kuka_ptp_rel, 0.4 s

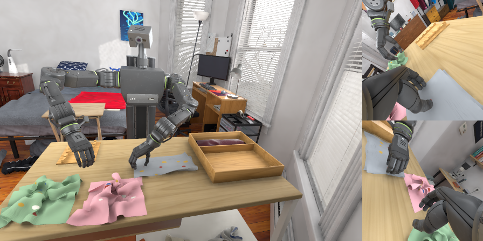R joints 101 49 -116 80 114 -35 -20, 629 -238 72, 5 5 -100, 77 64 7, 28, tips 13 19 104, 18 60 105, 3 60 105, -11 60 102, -23 62 92. L joints 74 8 -74 51 99 -67 -56, 600 -39 19, 0 0 -100, 0 100 0, 31, tips 12 -17 105, 18 -61 106, 4 -61 105, -11 -61 102, -23 -63 92. Torso joints 628. Base. Camera 1273 -71 499, -89 26 -37, 25 96 8

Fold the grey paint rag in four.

R: GRIP(28.1)
L: PTP_REL {A1 -0.04, A2 0.42, A3 0.04, A4 0.57, A5 -0.03, A6 -0.04, A7 0.18}
L: GRIP(31.2)
